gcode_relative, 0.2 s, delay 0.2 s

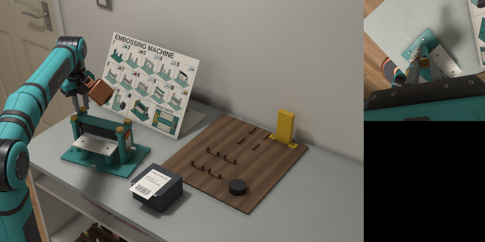R 604 87 165, 0 0 -100, 79 -61 0, 23. Base. Camera -660 -690 1117, 77 26 -58, 29 -96 -3

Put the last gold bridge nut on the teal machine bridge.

G91 G1 X0.0 Y0.0 Z0.0 A0.0 B0.0 C-1.0 S0.0
